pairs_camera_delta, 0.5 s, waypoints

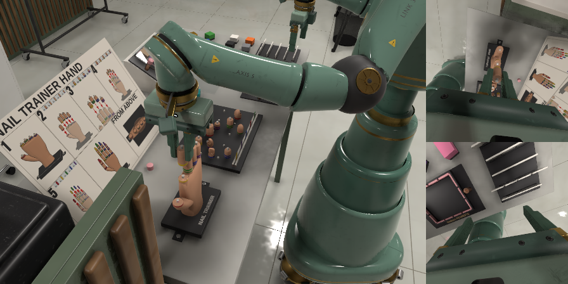R 307 -365 1293, -1 75 67, 49 -58 65, 110. L -59 19 682, 0 74 67, -94 -22 24, 18. Base. Camera 693, 1 -75 -67

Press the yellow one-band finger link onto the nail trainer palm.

R: position x=+0 y=+0 z=+0 | L: position x=-1 y=+27 z=+23 rotation rx=-0.2 ry=-0.1 rz=+0.1 grip=-18 | base forward=+0 left=+0 turn_left=+0.0
